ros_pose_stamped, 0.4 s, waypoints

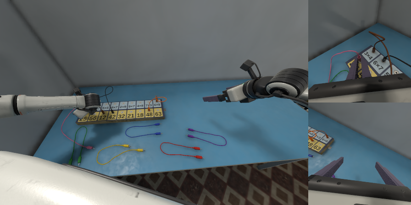R 594 -201 227, 61 24 -76, 54 -82 18, 128. L 413 542 69, 13 70 -70, 98 -19 -1, 12. Base. Head 14 48. Camera 146 19 588, 65 16 -74, 24 -97 0
right_pose: {position: {x: 0.5940, y: -0.2010, z: 0.2273}, orientation: {x: -0.889, y: -0.298, z: -0.347, w: 0.016}}
right_gripper: {position: 0.1280}
left_pose: {position: {x: 0.4133, y: 0.5418, z: 0.0693}, orientation: {x: -0.713, y: -0.586, z: -0.295, w: 0.247}}
left_gripper: {position: 0.0118}
base: {forward: 0.0000, left: 0.0000, turn_left: 0.000}
head: {pan: 0.246, tilt: 0.839}

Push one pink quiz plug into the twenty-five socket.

right_pose: {position: {x: 0.5939, y: -0.2009, z: 0.2273}, orientation: {x: -0.889, y: -0.298, z: -0.347, w: 0.016}}
left_pose: {position: {x: 0.4135, y: 0.5411, z: 0.0590}, orientation: {x: -0.713, y: -0.585, z: -0.296, w: 0.247}}
left_gripper: {position: 0.0001}
base: {forward: -0.0001, left: 0.0000, turn_left: 0.000}
